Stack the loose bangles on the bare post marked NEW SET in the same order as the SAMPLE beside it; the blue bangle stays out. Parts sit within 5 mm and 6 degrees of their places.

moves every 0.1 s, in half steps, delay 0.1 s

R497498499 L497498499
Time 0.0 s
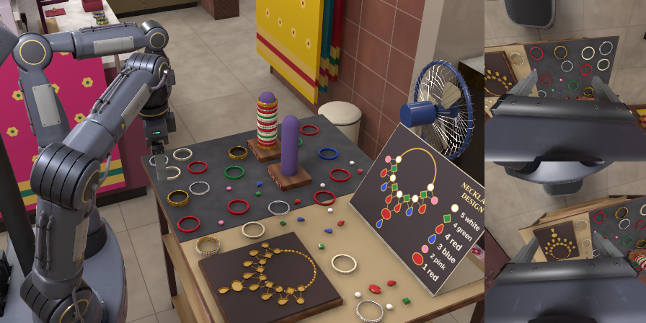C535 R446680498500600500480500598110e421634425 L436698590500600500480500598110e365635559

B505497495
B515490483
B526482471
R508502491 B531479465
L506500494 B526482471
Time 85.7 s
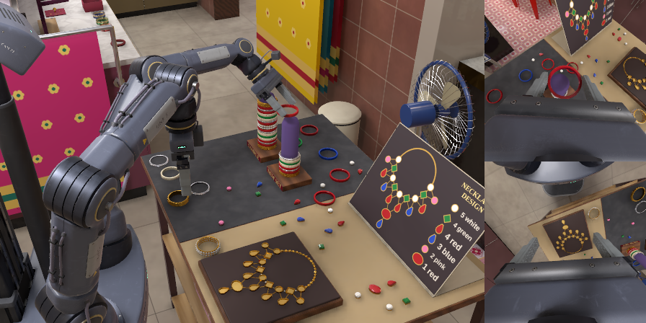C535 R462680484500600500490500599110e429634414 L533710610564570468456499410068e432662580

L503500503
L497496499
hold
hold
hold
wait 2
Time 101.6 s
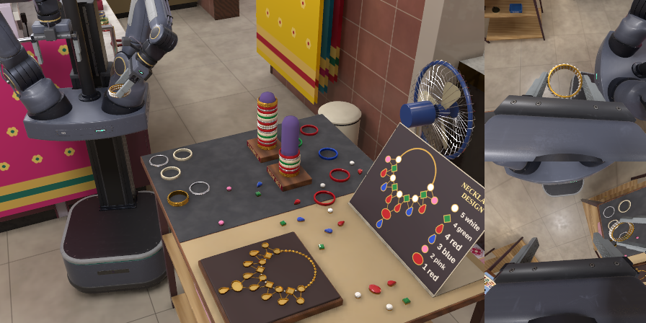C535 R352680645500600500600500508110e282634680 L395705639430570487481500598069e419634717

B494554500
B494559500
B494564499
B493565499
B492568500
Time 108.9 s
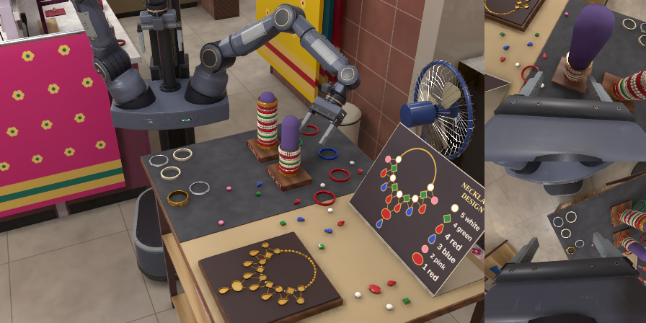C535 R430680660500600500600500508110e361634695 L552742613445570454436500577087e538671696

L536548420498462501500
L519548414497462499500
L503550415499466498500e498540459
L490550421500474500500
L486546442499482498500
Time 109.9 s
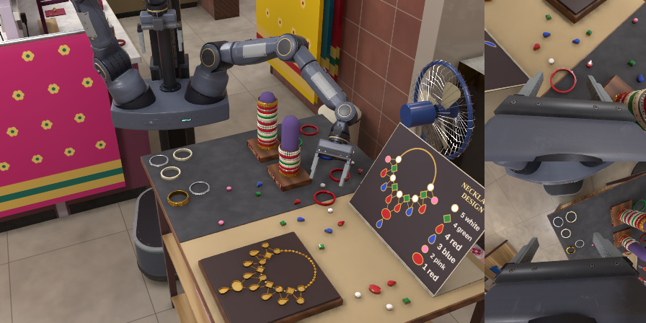C535 R430680660500600500600500508110e361634695 L560763584467570436411500545087e539689680

hold
L496498501500498500500
hold
hold
hold
L495520491
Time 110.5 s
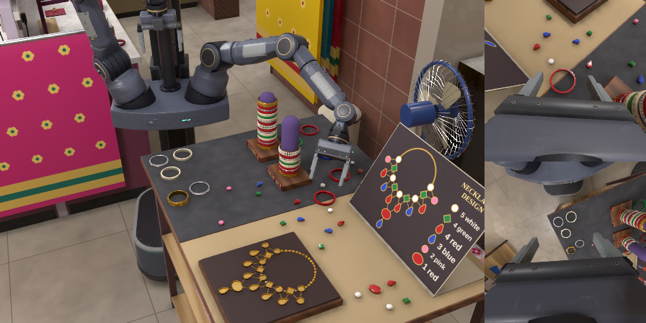C535 R430680660500600500600500508110e361634695 L560763584468570436410500545087e539688680

L492544482497502499500
L492554482
L494546487500500500479
L496528495
L497512499
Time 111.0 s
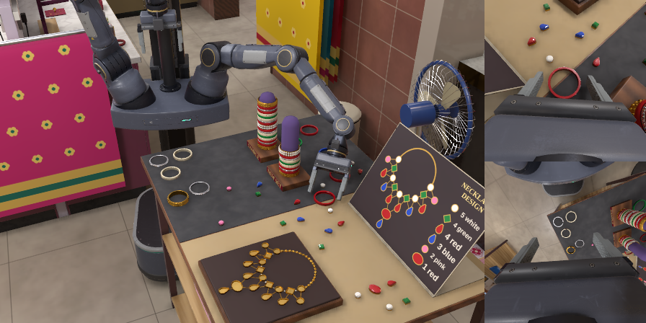C535 R430680660500600500600500508110e361634695 L558775580467569436411500545087e539697676

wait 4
L499498503500500500496
hold
L499496503
L497490503
L497470503
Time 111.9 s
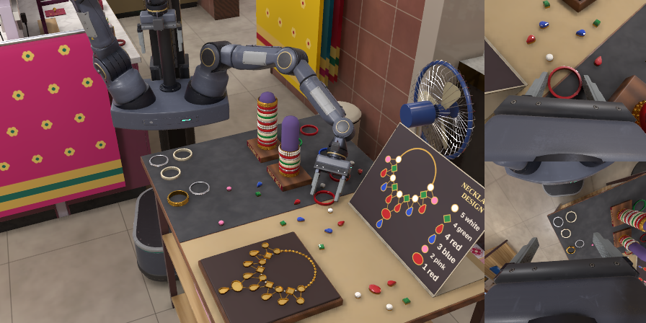C535 R430680660500600500600500508110e361634695 L558776580467569436411500545069e539699675

L496446501
L492422500499506498500
L484406503500510500500
L472396505500516500500
L464396507500522500500
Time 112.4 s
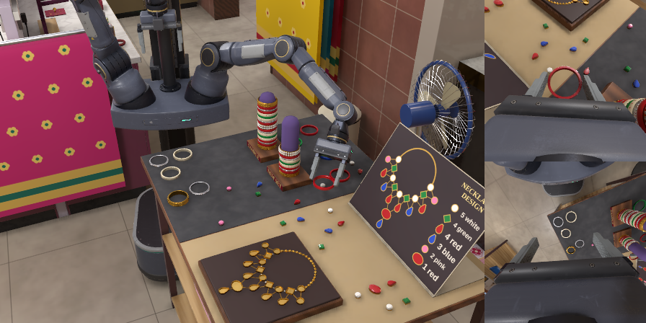C535 R430680660500600500600500508110e361634695 L556757580465569437413500549069e537689677

L459396509500524500500
L455398512500522500500
L453400519500518500500
L453402525500514500500
L451402532
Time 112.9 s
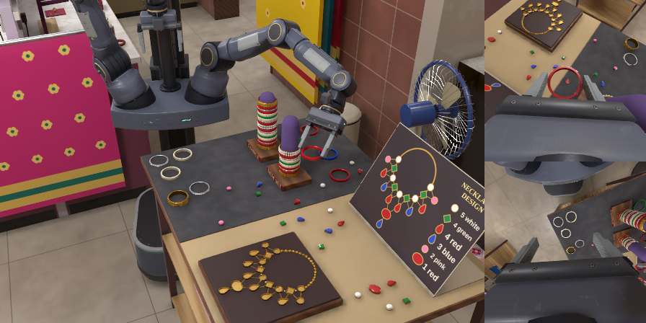C535 R430680660500600500600500508110e361634695 L545730583454570445424501565069e532676679

L452410542501504502500
L458420559
L464434574
L474462584500500500500
L481486586
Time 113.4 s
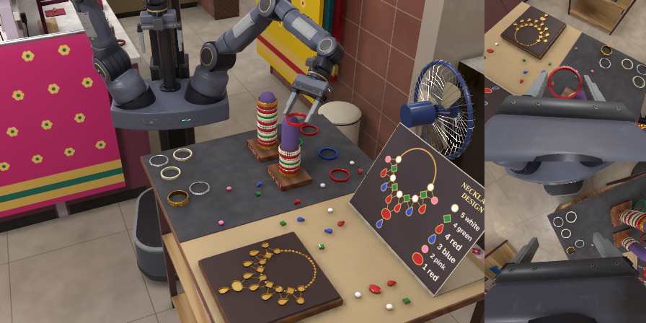C535 R430680660500600500600500508110e361634695 L535709598452569446426500567069e525656694

L484506568
L484512549
L489508524
L494502508
hold
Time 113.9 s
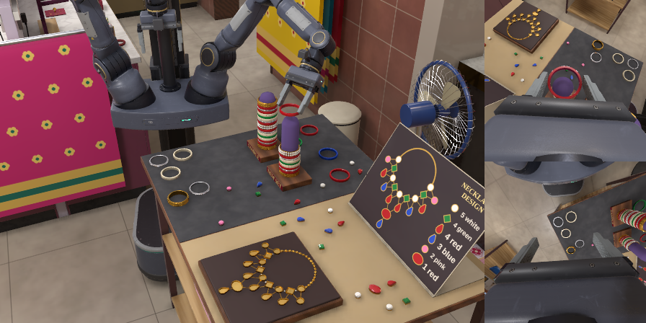C535 R430680660500600500600500508110e361634695 L531711611452569446425500567069e520647706

hold
hold
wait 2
L498514501
L500532500
L500542500
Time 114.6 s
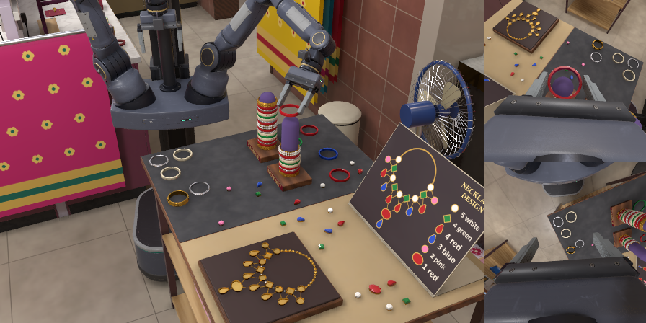C535 R430680660500600500600500508110e361634695 L531712611452569446426500567069e521648706

L501540502e516514497
L499542503
L497544503
L496554501
L499564503
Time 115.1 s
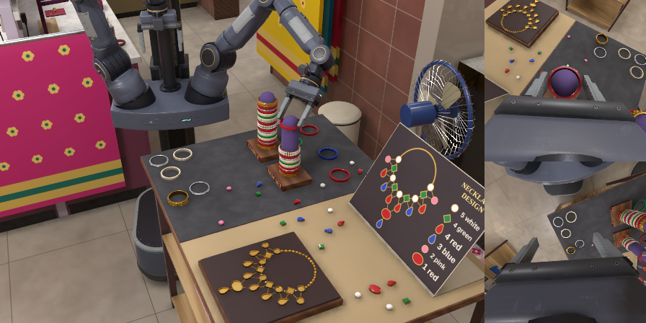C535 R430680660500600500600500508110e361634695 L532724610452569446426500567069e524651704

L499568503
L499566503
L499550503
L499534503499500498518
L497516503
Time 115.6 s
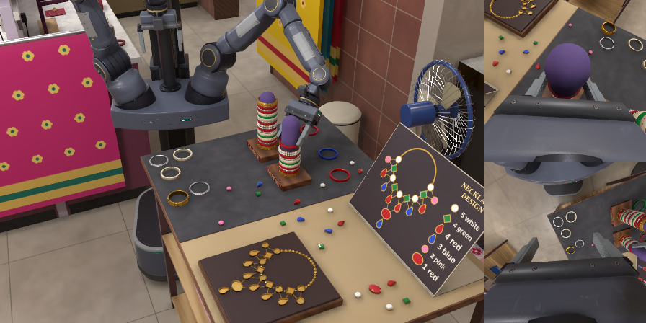C535 R430680660500600500600500508110e361634695 L532742610452569446426500567069e530658700

hold
L498498501
hold
hold
hold
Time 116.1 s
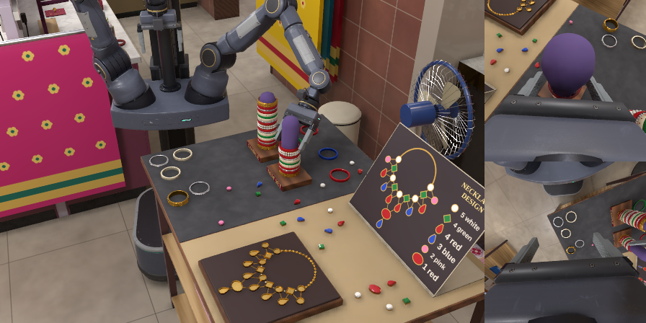C535 R430680660500600500600500508110e361634695 L532744610452569446426501567087e530659700

hold
L509480516501500502500
L522460531
L533440540
L531424540500504500500
L517408526500508500500
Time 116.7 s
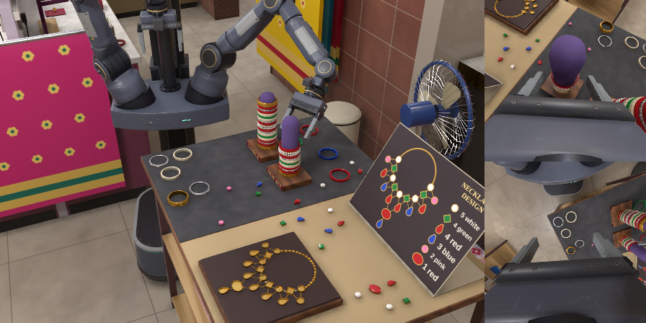C535 R430680660500600500600500508110e361634695 L537735617452569446426500567087e529655704

L496398508500510500500
L476398489500512500500
L462400478500514500500
L447410471500516500500
L434418464500518500500
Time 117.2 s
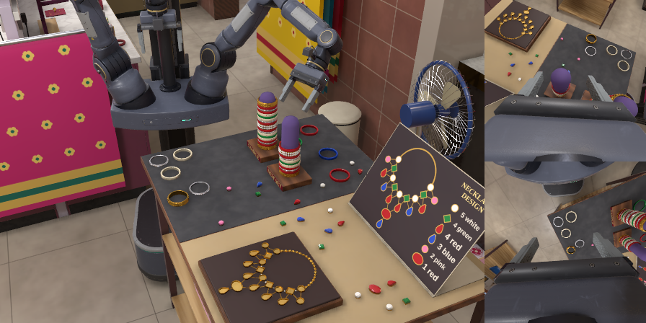C535 R430680660500600500600500508110e361634695 L533708615446569452433500574087e522649707

L422432459500520500500
L415450457500522500500
L405470458498524501500
L400490460498526501500e497516457
L401516466500526500500
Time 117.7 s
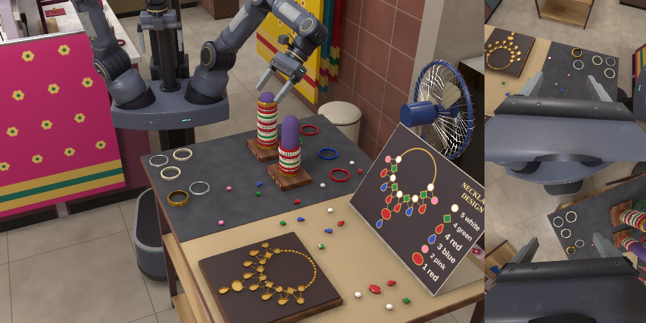C535 R430680660500600500600500508110e361634695 L511695604438569464450500587087e519649699

L403536472500528500500
L410554480498528501500
L419568488498528501500
L426576492500526500500
L429584495500526500500
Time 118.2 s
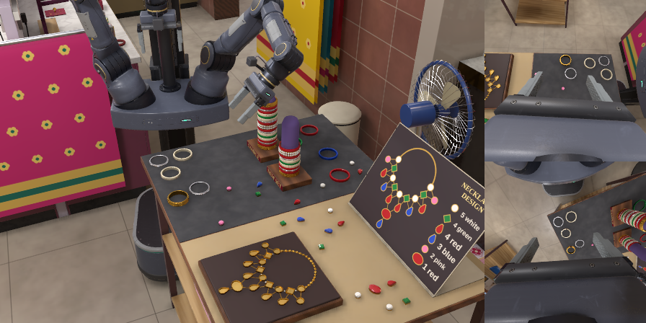C535 R430680660500600500600500508110e361634695 L487709597430569482474500597087e518655687

L439586498500522500500
L440592504500522500500
L447592506500518500500
L449596505500518500500
L454596506500514500500e502550460
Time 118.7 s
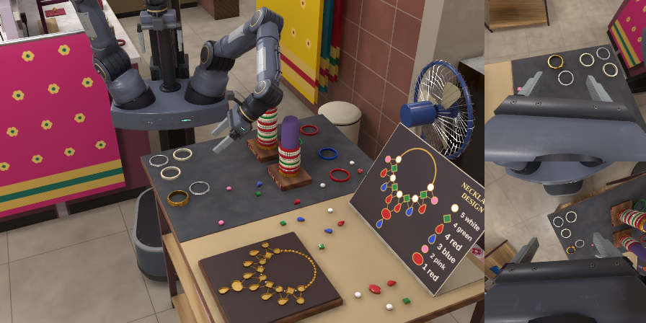C535 R430680660500600500600500508110e361634695 L471734597428569497495499600087e517665674

L456598507500512500500
L463590509500510500500
L465582509497510499500
L475564506497508499500
L482546503
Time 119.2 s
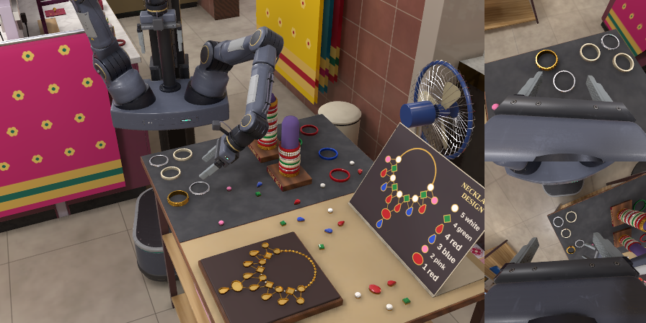C535 R430680660500600500600500508110e361634695 L461759599428569504506500600087e516678664

L490524503
L497506503500500500500
hold
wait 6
L500500500
hold
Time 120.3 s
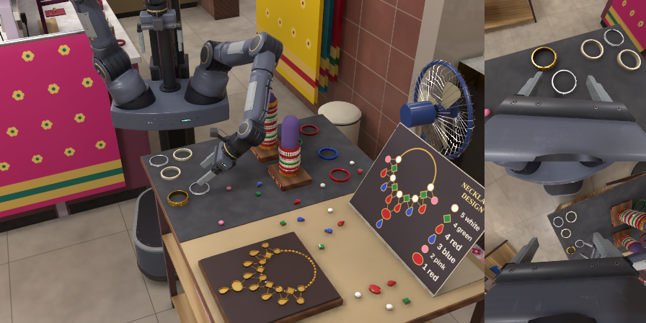C535 R430680660500600500600500508110e361634695 L459763599428569505507500600087e516681661

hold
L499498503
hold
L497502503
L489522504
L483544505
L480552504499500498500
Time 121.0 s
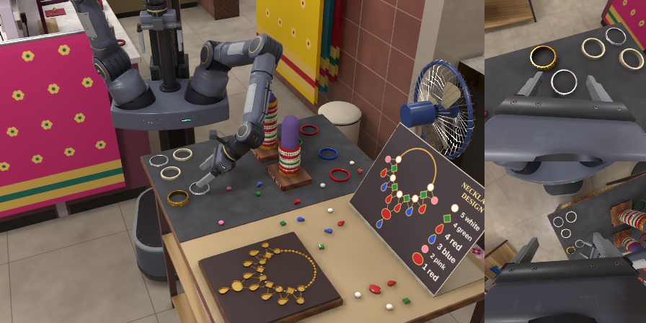C535 R430680660500600500600500508110e361634695 L458767599428569505507500600087e515682661

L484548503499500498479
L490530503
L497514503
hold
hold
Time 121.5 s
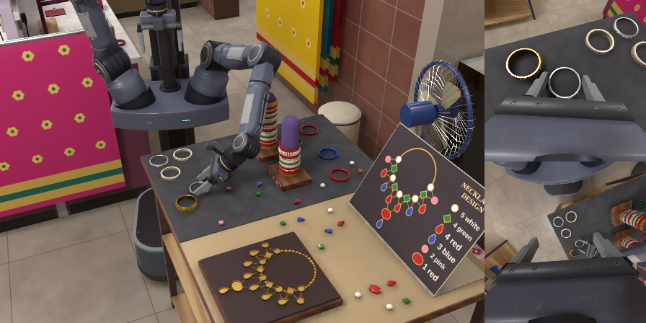C535 R430680660500600500600500508110e361634695 L456775599428570505507500600068e514688658

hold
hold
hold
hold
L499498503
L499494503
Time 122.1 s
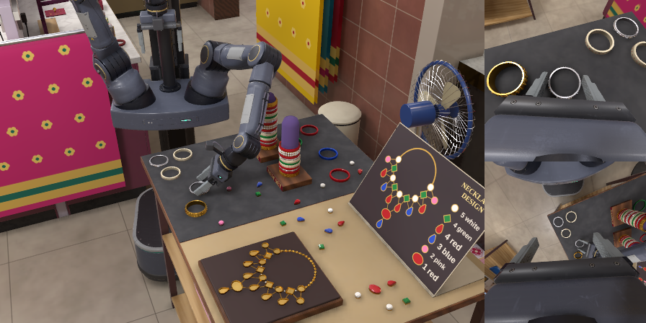C535 R430680660500600500600500508110e361634695 L456775599428570505507500600068e514688658

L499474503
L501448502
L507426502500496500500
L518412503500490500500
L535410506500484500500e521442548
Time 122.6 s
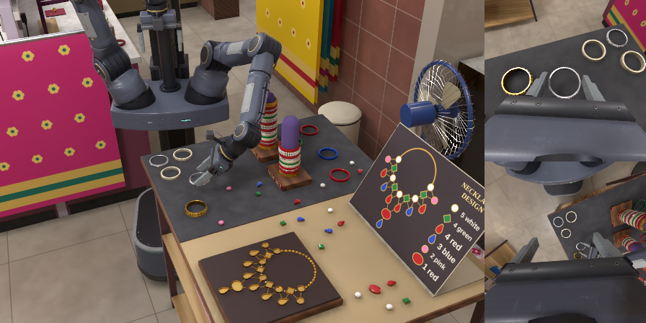C535 R430680660500600500600500508110e361634695 L457764600428570503505500600068e514681661

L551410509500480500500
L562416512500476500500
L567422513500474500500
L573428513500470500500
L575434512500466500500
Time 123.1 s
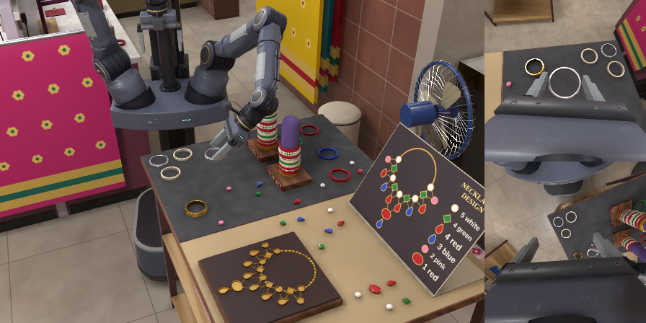C535 R430680660500600500600500508110e361634695 L473741602430570488483500599068e520665676

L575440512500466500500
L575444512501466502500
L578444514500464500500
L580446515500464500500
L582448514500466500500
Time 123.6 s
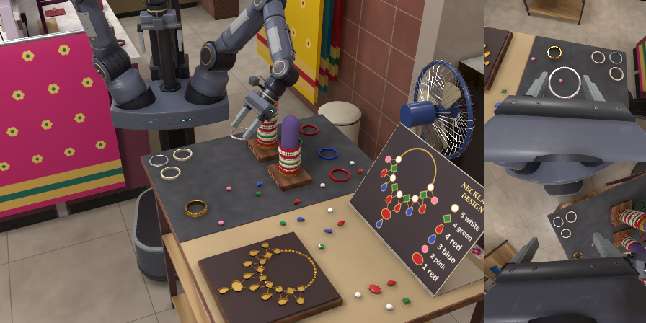C535 R430680660500600500600500508110e361634695 L494725605437570465451500587068e521652695

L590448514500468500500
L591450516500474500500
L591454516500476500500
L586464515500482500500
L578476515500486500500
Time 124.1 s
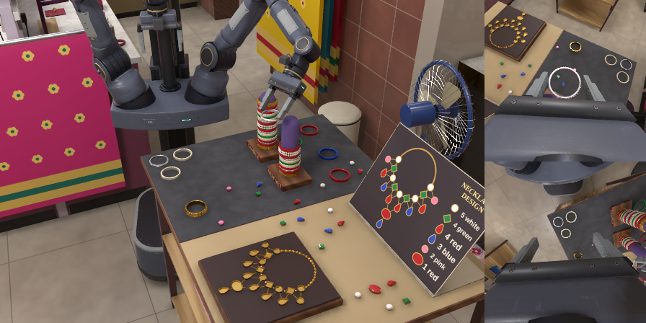C535 R430680660500600500600500508110e361634695 L519712609449570450430500571068e519647706

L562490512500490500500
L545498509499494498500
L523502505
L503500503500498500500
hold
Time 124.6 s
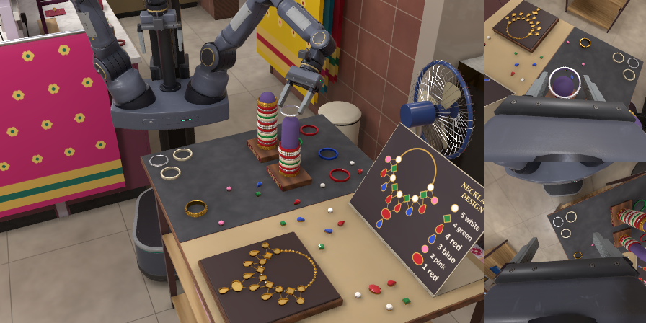C535 R430680660500600500600500508110e361634695 L532711611452570447426500567068e521648707

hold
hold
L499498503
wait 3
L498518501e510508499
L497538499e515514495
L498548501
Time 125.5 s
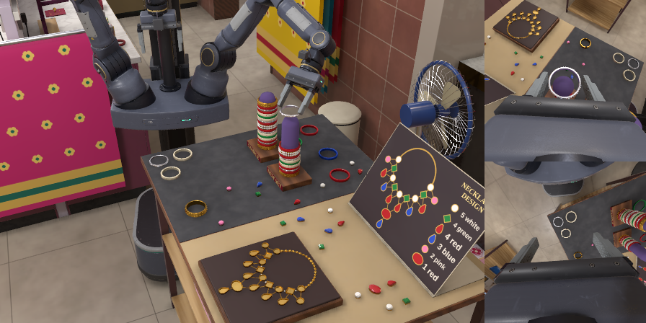C535 R430680660500600500600500508110e361634695 L532713611452570446425500566068e521648707

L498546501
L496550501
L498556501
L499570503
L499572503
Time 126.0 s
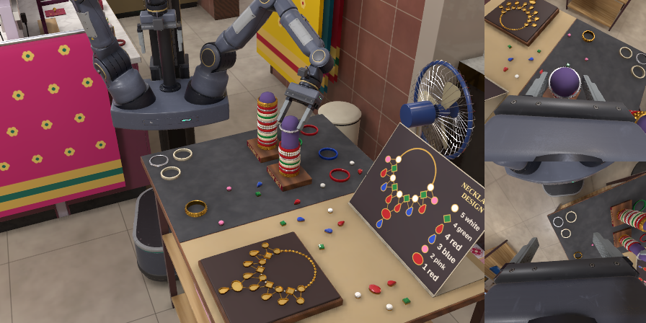C535 R430680660500600500600500508110e361634695 L532727610452570446425500566068e525652704

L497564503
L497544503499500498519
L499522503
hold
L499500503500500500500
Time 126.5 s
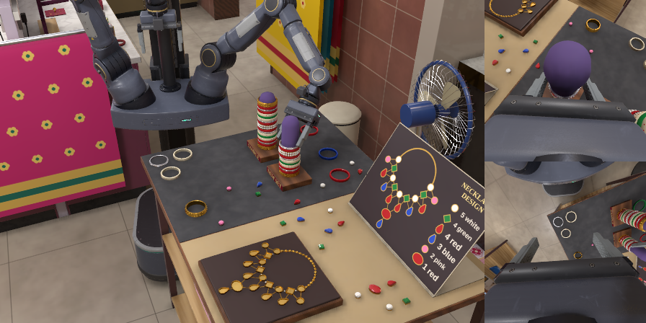C535 R430680660500600500600500508110e361634695 L532741611452570446425500566068e530657701

hold
hold
hold
L498498501
hold
hold
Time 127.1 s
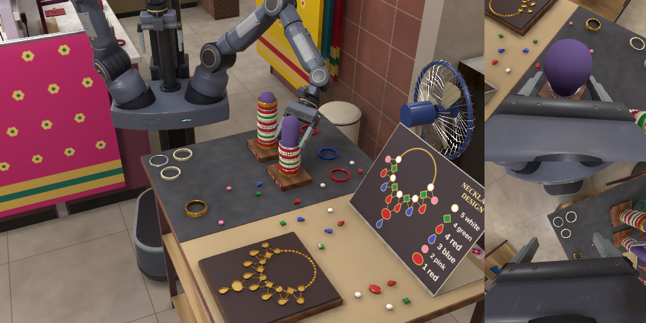C535 R430680660500600500600500508110e361634695 L532742610452570446425500566087e530658700

hold
hold
L509480516
L522460531
L530438543500502500500
L527424546500504500500
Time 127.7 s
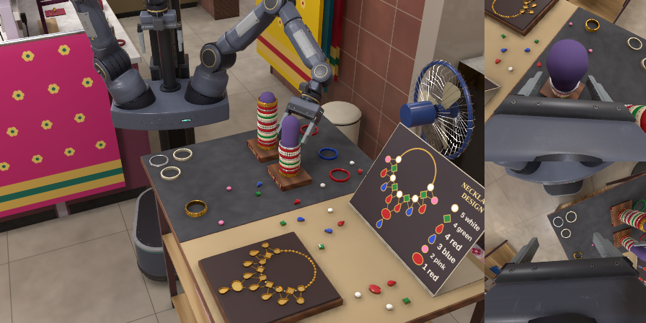C535 R430680660500600500600500508110e361634695 L534738613453570446425500566087e529656703

L509408541500508500500
L480402531500512500500
L456398520500514500500
L439404513500514500500
L425414507500516500500
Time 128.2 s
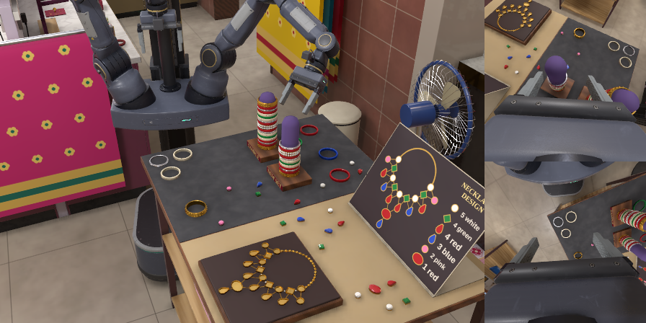C535 R430680660500600500600500508110e361634695 L534714623449570450431500572087e521646712

L413424504500518500500
L404438501500520500500
L401452497500522500500
L394466495499526503500
L389482495499526503500
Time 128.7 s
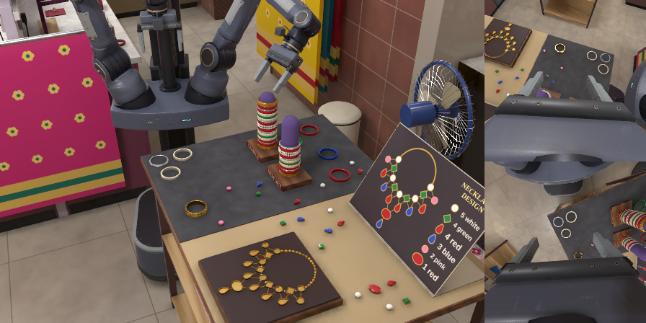C535 R430680660500600500600500508110e361634695 L511695623441570460444501583087e512640716

L387500495500528500500
L387516495500530500500e509508476
L394534495500530500500
L402546495500530500500
L405556496500530500500
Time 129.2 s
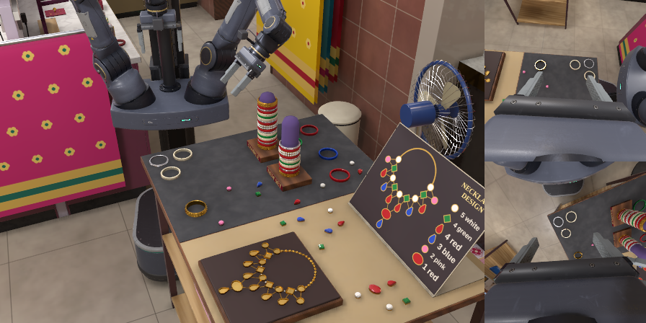C535 R430680660500600500600500508110e361634695 L481698621432570477468500595087e512641711

L411566496498528501500
L420574498498526501500
L425580500500526500500
L429584501500524500500
L433588500500522500500
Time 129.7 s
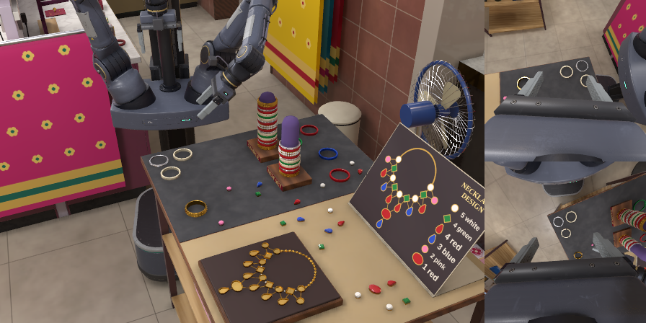C535 R430680660500600500600500508110e361634695 L458716620428569496494500600087e515648695

L440590502500518500500e503550430
L442596503500518500500
L449594503498514501500
L451594503498512501500
L459590504500510500500
